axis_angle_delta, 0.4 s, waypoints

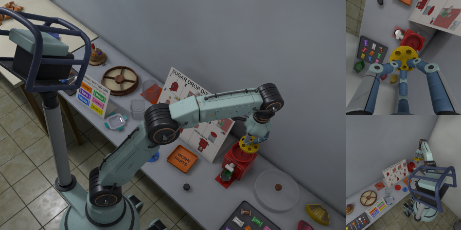R 452 -292 316, 0 2 -100, 100 -3 0, 12, tips 0 -12 146, 14 8 146, -12 7 146. Base. Camera -220 -511 1324, 44 41 -80, 69 -72 1

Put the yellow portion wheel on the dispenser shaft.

position: 1.5 -2.3 -0.6; rotation: -0.12 -0.11 -0.99 3.0; gripper: 0.0; thumb: 0.0 1.0 -0.5; index: -1.4 -0.9 -0.8; middle: 1.3 -0.5 -0.7
base: 0.0 0.0 0.0
